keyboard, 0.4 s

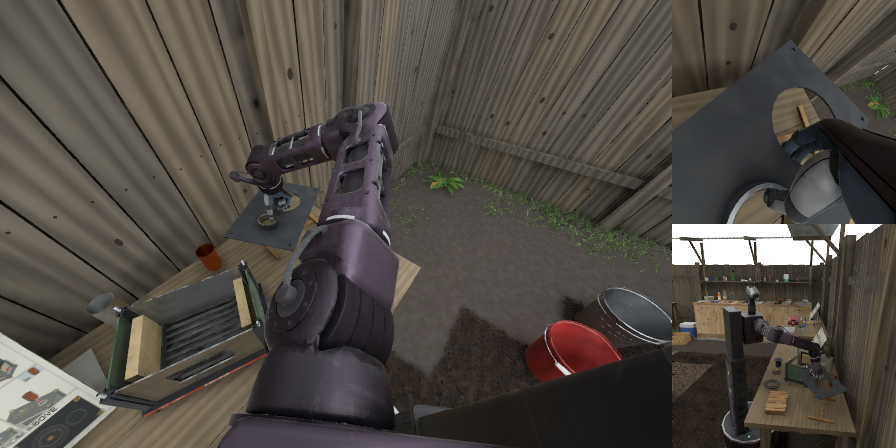R -188 476 491, -13 93 -36, 18 37 91, 22, tips 13 23 103, 20 60 105, 6 56 104, -9 36 47, -18 35 42. Base. Head -85 46. Camera 1373, 0 72 69, 100 0 0

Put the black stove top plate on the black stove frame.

> r13 s13 i1 q7 x15
